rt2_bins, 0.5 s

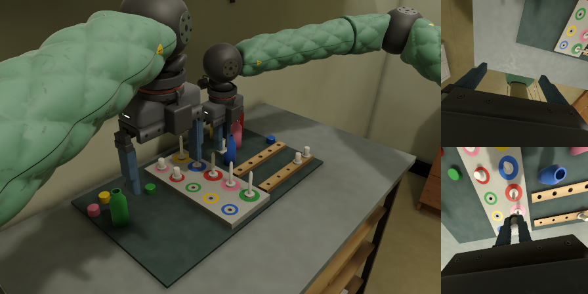R 760 -71 145, 0 0 -100, 0 -100 0, 15. L 596 240 302, 0 0 -100, 0 -100 0, 110. Base. Camera 236 523 610, 57 -64 -51, -74 -67 1

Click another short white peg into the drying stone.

0 153 175 89 128 128 128 254 128 128 128 128 128 128 0 128 128 128
